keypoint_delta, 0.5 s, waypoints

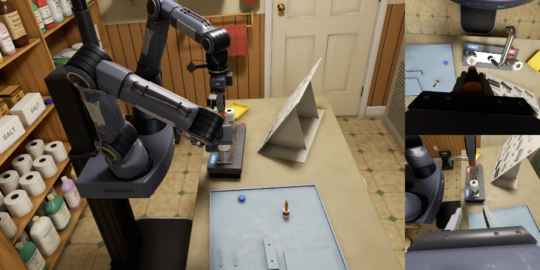R -19 583 810, 6 71 70, 100 0 -9, 48. L 8 570 1003, 0 100 0, 14 0 99, 29. Base. Camera 867, -6 57 82, 100 10 0

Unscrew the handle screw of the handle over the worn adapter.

R500500500 L503500499513499456487499543 B500500500
